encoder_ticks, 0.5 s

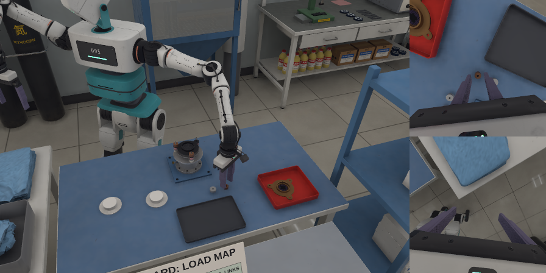R joints -26 130 23 115 -60 68 -144, 395 -321 226, 0 0 -100, 0 -100 0, 128. L joints 84 82 -108 57 103 -70 -137, 349 696 40, -1 0 -100, 94 -33 -1, 38. Torso joints 388. Base. Camera 1271 948 1068, -72 -27 -63, -35 94 0
1747,3522,2310,3357,1360,2826,414,128,2999,2984,821,2692,3219,1254,489,38,388,0,0,2048

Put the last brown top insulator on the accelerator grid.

1747,3522,2310,3357,1360,2826,414,128,2987,2982,820,2692,3224,1269,490,38,388,0,0,2048
